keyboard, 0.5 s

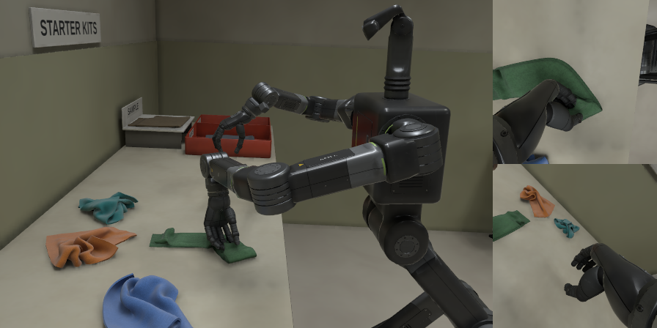R -47 400 1481, -9 100 -1, -99 -9 -15, 40, tips 15 19 124, 21 74 125, 4 74 125, -13 75 122, -28 77 109. L -12 567 1114, 42 60 -68, 32 -80 -51, 11, tips 15 -34 124, 21 -60 125, 4 -60 125, -12 -61 122, -28 -63 110. Base. Camera 602, 1 29 96, 100 -4 0

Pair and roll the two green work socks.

L> a6 r5 w12 i11 e2 j6 z36 thumb 0 19 0 index 0 -19 0 middle 0 -19 0 ring 0 -19 0 little 0 -18 0
